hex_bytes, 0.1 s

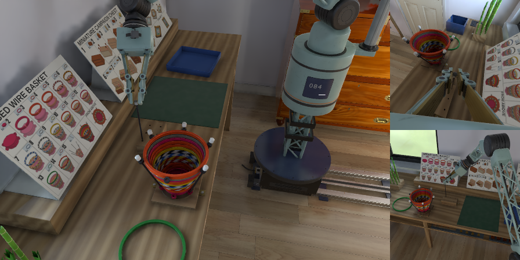R -206 616 870, 2 71 -71, -100 0 -2, 13. Base. Camera 859, 0 66 75, 100 0 0

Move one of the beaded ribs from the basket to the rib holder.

7EE7FF81F800800800FFF800800800
